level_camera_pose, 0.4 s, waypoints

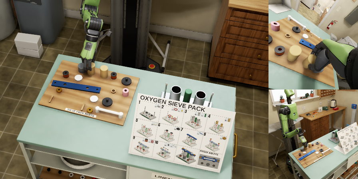R -167 1429 1321, 0 100 0, -33 0 -94, 35, tips 15 21 124, 24 71 125, 6 72 125, -10 41 59. Base. Camera 1500, 3 78 63, 100 -4 0
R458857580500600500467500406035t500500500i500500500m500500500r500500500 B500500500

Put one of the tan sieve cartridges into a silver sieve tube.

R458847580500600500464500407021t501514497i499493499m500493498r500501497
